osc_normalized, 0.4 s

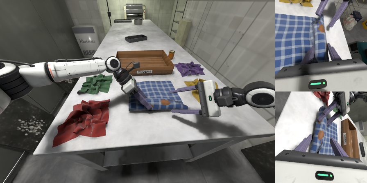R 436 -176 79, 42 64 -64, 81 6 59, 82. L 456 -54 40, -21 -63 -75, -95 -7 32, 55. Base. Head 0 45. Camera 151 0 431, 71 0 -71, 0 -100 0

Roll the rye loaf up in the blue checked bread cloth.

[0.001, 0.010, -0.025, 0.013, -0.061, -0.001, -0.24, 0.013, 0.003, 0.010, -0.025, 0.348, -0.006, 0.24, 0.000, 0.000, 0.000, 0.000, 0.000]
